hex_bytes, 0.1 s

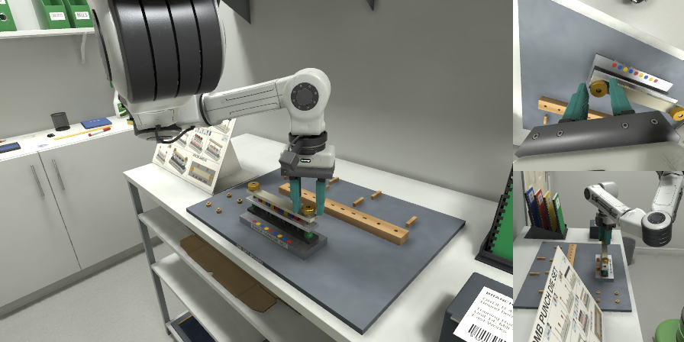R 80 326 558, 0 100 0, -95 0 31, 37. Base. Camera 443, -3 40 92, 100 7 0

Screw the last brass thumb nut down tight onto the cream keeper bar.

8008008008007FF5579B1800800800
